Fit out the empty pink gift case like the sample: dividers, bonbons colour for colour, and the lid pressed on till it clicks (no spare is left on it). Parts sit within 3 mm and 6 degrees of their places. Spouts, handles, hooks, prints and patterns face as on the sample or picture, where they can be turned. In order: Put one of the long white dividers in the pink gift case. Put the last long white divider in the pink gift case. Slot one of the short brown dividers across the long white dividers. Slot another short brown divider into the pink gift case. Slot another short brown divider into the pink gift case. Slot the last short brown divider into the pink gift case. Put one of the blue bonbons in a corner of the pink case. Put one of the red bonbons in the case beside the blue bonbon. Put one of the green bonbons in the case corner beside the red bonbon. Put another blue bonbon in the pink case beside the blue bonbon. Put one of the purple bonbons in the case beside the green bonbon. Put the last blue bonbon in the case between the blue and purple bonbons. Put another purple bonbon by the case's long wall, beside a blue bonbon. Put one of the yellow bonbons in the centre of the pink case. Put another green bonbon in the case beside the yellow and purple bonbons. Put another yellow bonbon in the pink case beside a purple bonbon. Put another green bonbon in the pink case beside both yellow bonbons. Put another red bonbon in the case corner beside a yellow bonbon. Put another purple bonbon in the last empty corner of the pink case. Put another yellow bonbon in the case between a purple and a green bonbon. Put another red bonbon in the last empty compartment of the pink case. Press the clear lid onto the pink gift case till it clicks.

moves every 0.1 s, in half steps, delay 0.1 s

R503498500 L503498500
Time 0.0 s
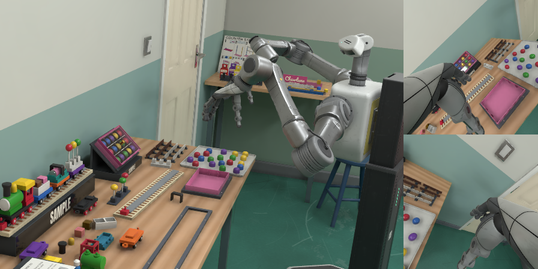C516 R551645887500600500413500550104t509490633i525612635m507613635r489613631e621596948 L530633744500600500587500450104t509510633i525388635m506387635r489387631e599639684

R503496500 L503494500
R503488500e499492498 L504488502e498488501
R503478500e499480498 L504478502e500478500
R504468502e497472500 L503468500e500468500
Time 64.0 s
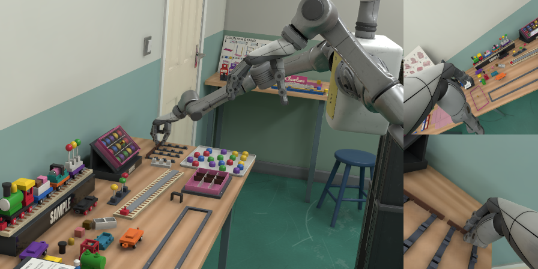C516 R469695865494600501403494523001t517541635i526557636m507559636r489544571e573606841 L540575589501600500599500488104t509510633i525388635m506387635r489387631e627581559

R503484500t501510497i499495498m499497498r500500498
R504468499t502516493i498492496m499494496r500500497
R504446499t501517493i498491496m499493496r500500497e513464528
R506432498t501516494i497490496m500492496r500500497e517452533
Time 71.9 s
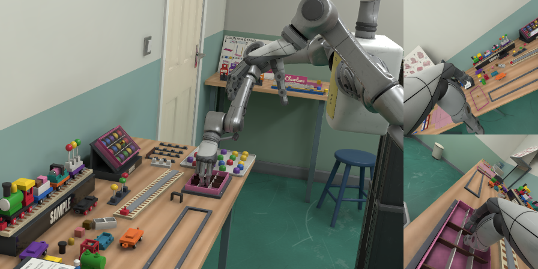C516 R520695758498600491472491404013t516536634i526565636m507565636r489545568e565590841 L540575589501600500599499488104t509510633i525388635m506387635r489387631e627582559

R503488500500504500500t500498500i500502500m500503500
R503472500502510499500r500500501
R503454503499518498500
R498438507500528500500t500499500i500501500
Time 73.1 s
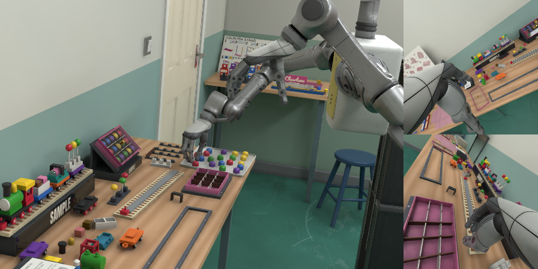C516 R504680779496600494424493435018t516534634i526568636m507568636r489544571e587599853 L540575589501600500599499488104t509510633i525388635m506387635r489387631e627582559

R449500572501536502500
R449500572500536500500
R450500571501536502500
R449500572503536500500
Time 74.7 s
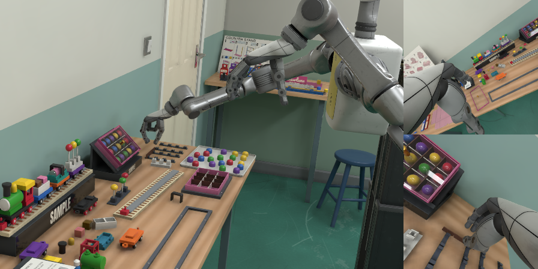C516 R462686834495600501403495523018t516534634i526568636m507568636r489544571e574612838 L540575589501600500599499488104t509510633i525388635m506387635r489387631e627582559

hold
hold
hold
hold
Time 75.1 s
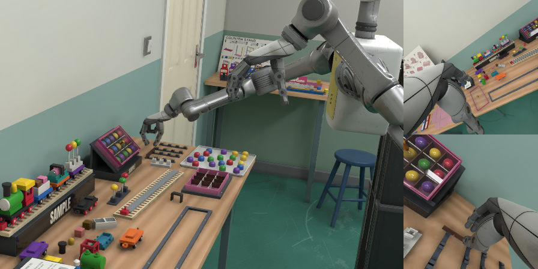C516 R462687834495600502403495523018t516534634i526568636m507568636r489544571e574612838 L540575589501600500599499488104t509510633i525388635m506387635r489387631e627582559

hold
R500498500
hold
R502498499
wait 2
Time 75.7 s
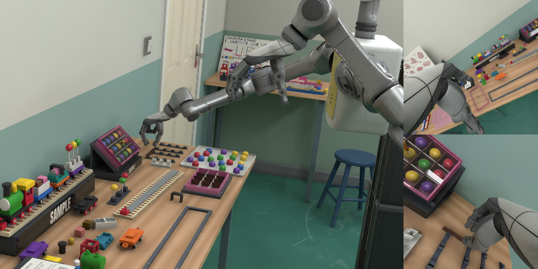C516 R461687834495600502403495523018t516534634i526568636m507568636r489544571e573612837 L540575589501600500599500488104t509510633i525388635m506387635r489387631e627582559

R504510502500500503500
R504522502
R504528502
R503528503
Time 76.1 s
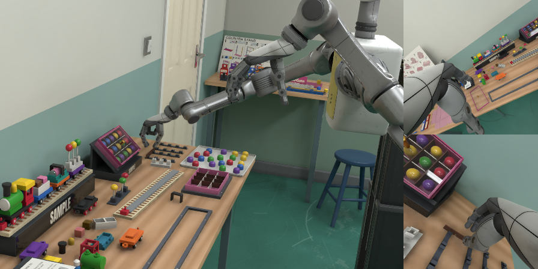C516 R461690834494600502403494523018t516534634i526568636m507568636r489544571e574615836 L540575589501600500599500488104t509510633i525388635m506387635r489387631e627582559

R504524502
R503518500
R503510500500500503500
hold
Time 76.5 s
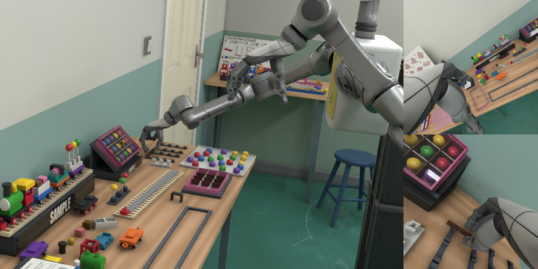C516 R461695834494600502403494523018t516534634i526568636m507568636r489544571e573617834 L540575589501600500599499488104t509510633i525388635m506387635r489387631e627582559

hold
Rt500501500i500498500m500498500
R501498502t501505500i500494500m500494500
hold
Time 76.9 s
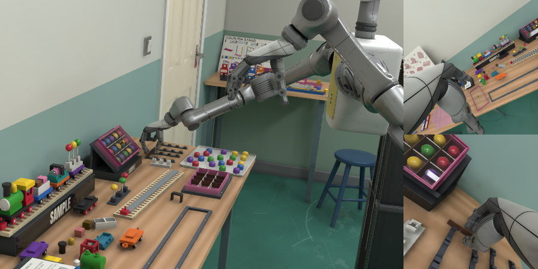C516 R462695834493600501403493523014t516535634i526566636m507566636r489544571e574618834 L540575589501600500599500488104t509510633i525388635m506387635r489387631e627582559

Rt501504500i500494500m500494500
Rt501504500i500494499m500494499
Ri500494500m500494500
Rt501504500i500495500m500495500
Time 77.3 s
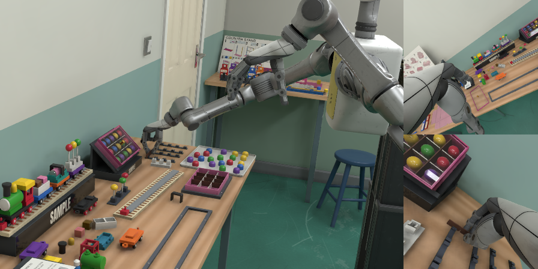C516 R461695834493600501403493523001t517541634i526558635m507558635r489544571e573618834 L540575589501600500599499488104t509510633i525388635m506387635r489387631e627582559

Rt501504500
Rt500504499i499498499m500498499
Rt501510496i498495497m499496497r500500498
Rt502516493i498492496m499493495r500500497
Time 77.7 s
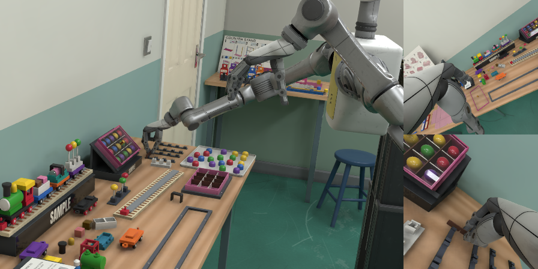C516 R461695834493600502403493523000t517542634i526556635m507556636r489544571e573618834 L540575589501600500599500488104t509510633i525388635m506387635r489387631e627582559

Rt501516494r500500497
R503496500t501515494i498492497m499492496r500500497
R503484500t501515494r500500497
R504468502t501515494r500500497
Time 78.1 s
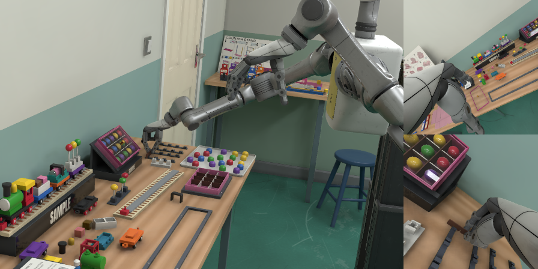C516 R462694834493600502403493523000t517543634i526556635m506556635r489544566e574617834 L540575589501600500599499488104t509510633i525388635m506387635r489387631e627582559

R504446502t501515495r500501497
R504430499t501515495m500493497r500501497e502460530
R511430488499496498500t501515495r500501497
R519442473499488498500t501515494r500501497
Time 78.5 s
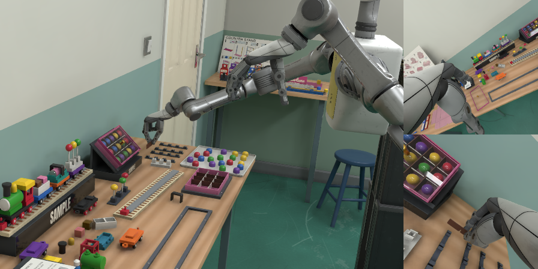C516 R463681833493600502403493522000t517543634i526556635m506556635r489545562e576610841 L540575589501600500599499488104t509510633i525388635m506387635r489387631e627582559

R530464458500478500500t501515494
R538482446500468500500t500515494r500501499
R542494438499464498500t500515494
R542498435499464498500t500515494
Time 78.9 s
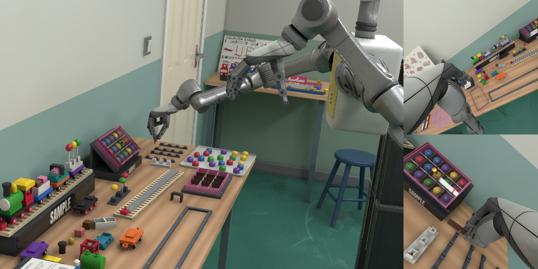C516 R470676822493600501400493501000t517543634i526556635m506556635r489546560e581606847 L541575589501600500599499488104t509510633i525388635m506387635r489387631e627582559

R545500433499464498500t500515494
R547500431497464500500t500515494
R546500434498464501500t500515495e507478515
R545502433499462498500t500515495e498476510
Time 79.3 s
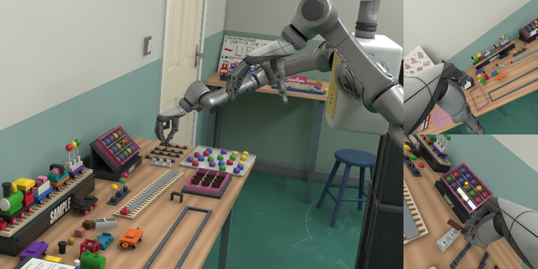C516 R480676807492600499404492474000t517543634i526556635m506556635r489546560e585603851 L540575589501600500599499488104t509510633i525388635m506387635r489387631e627582559

R545502433499462498500t500515494e494480505
R545500433499464498500t500515494
R545500433499464498500t500515494
R545500433499464498500t500515494
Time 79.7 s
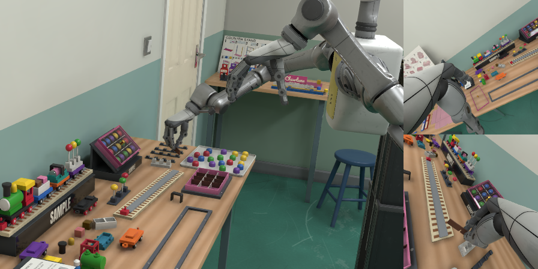C516 R489676793494600497414493449000t517543634i526556635m506555635r489546560e584599852 L540575589501600500599499488104t509510633i525388635m506387635r489387631e627582559

R545500433499464498500t500515494
R545500433499464498500t499515494
R545498433498464501500t499515495
R545500433498464501500t499515495
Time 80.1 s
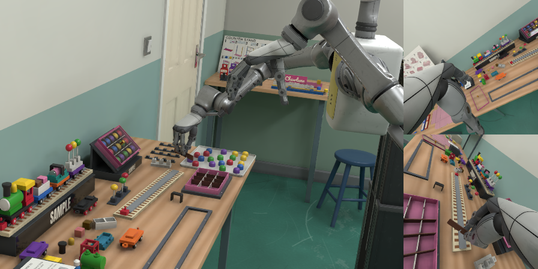C516 R499676778494600496431493428000t517543634i526556635m506555635r489546560e581595852 L540575589501600500599499488104t509510633i525388635m506387635r489387631e627582559

R545500433499464498500t499515494
R544498434499464498500t499515494
R544498434499464498500t499515494
R545500433500464500500t499515494e451470473
